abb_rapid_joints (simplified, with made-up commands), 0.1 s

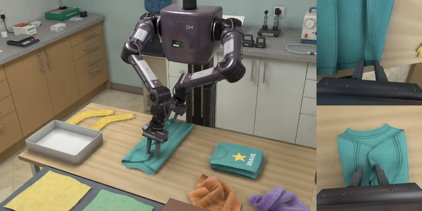R joints 81 -7 -117 54 -63 -9 -21, 561 16 33, 24 -12 -96, -7 -99 10, 32. L joints 76 20 -123 118 -36 -28 -9, 248 -38 28, 0 -37 -93, -1 -93 37, 26. Torso joints 813. Base. Camera 1690 683 985, -77 -42 -47, -46 89 -5
T_ROB_R: MoveAbsJ [80.7,-6.9,-117.3,54.4,-63.4,-8.6,-21.2], v10, fine, tool0;
T_ROB_R: g_MoveTo 31.9;
T_ROB_L: MoveAbsJ [75.8,20.4,-123.3,118.0,-35.9,-28.4,-8.8], v10, fine, tool0;
T_ROB_L: g_MoveTo 25.8;
Set_torso [812.8];
Set_base [0.0,0.0,0.0];

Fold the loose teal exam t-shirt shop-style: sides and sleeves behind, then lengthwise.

T_ROB_R: MoveAbsJ [80.6,-5.9,-116.2,55.1,-61.9,-7.3,-22.2], v60, fine, tool0;
T_ROB_L: MoveAbsJ [76.7,17.1,-121.6,117.2,-43.4,-27.9,-2.5], v150, fine, tool0;
Set_base [0.1,0.0,0.0];
